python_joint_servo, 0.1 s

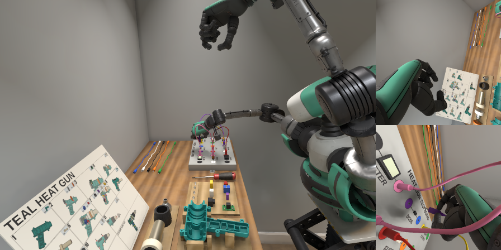R joints 130 77 -111 113 46 -79 17, 551 -456 109, 3 -71 -71, 100 9 -4, 2, tips 17 34 107, 19 56 109, 7 44 66, -10 42 58, -22 40 53. L joints 161 19 -81 44 102 -100 -14, 480 133 561, 34 20 -92, -72 68 -12, 13, tips 17 -27 107, 17 -66 107, 6 -44 75, -10 -40 66, -21 -39 59. Torso joints 175. Base. Camera 496 760 536, 9 -96 -27, -100 -8 -5
right.servo_j([2.275, 1.350, -1.941, 1.969, 0.800, -1.383, 0.290])
right.gripper.move(0.002)
right.move_thumb(0.017, 0.034, 0.107)
right.move_index(0.019, 0.056, 0.109)
right.move_middle(0.007, 0.044, 0.066)
right.move_ring(-0.010, 0.042, 0.058)
right.move_little(-0.022, 0.040, 0.053)
left.servo_j([2.813, 0.325, -1.416, 0.764, 1.781, -1.753, -0.248])
left.gripper.move(0.013)
left.move_thumb(0.017, -0.027, 0.107)
left.move_index(0.017, -0.066, 0.107)
left.move_middle(0.006, -0.044, 0.075)
left.move_ring(-0.010, -0.040, 0.066)
left.move_little(-0.021, -0.039, 0.059)
torso.move(0.175)
base.move(0.000, 0.000, 0.000)

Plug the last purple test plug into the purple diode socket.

right.servo_j([2.237, 1.379, -1.960, 2.016, 0.731, -1.337, 0.290])
right.gripper.move(0.000)
right.move_thumb(0.018, 0.038, 0.105)
right.move_index(0.019, 0.052, 0.106)
right.move_middle(0.007, 0.044, 0.065)
right.move_little(-0.021, 0.040, 0.054)
left.servo_j([2.812, 0.326, -1.416, 0.766, 1.781, -1.752, -0.248])
left.move_index(0.017, -0.067, 0.107)
left.move_middle(0.006, -0.043, 0.075)
